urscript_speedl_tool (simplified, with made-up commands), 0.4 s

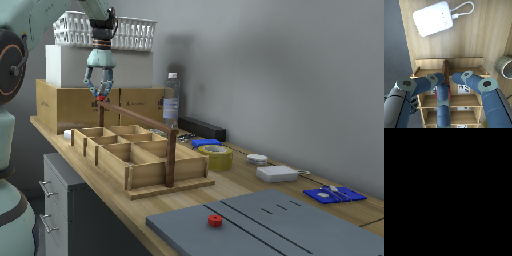R -302 150 1233, -1 100 1, 100 1 4, 12, tips 0 -15 146, 14 8 146, -10 -5 142. Base. Camera 325, 1 20 98, 100 -6 0

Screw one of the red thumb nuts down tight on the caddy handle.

speedl(in_tool([0.002, -0.002, -0.040, 0.00, 0.00, 0.00]), a=5)
rq_move(211)
set_thumb([0.000, -0.003, 0.002])
set_index([0.000, 0.000, 0.000])
set_middle([-0.005, 0.029, 0.004])
set_base([0.000, 0.000, 0.000])
